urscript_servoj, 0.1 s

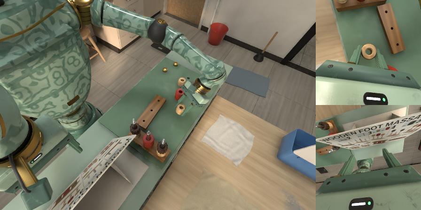R joints 134 35 -109 93 -97 113 -163, 476 -181 1191, 0 0 -100, 0 -100 0, 80. L joints 81 33 -74 50 146 -114 115, 565 241 949, -24 -50 -84, -89 45 -1, 38. Torso joints 339. Base. Camera 678 -137 1552, -29 47 -84, 82 58 4
servoj([2.3334, 0.6114, -1.9012, 1.6277, -1.6966, 1.9680, -2.8485]) # right
rq_move(70) # right
servoj([1.4059, 0.5831, -1.2943, 0.8659, 2.5399, -1.9842, 2.0114]) # left
rq_move(167) # left
set_torso([0.339])
set_base([0.000, 0.000, 0.0000])

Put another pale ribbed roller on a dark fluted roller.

servoj([1.4583, 0.5950, -1.3011, 0.9916, 2.5293, -1.8932, 2.2012]) # left
rq_move(255) # left
set_base([0.000, 0.000, 0.0001])
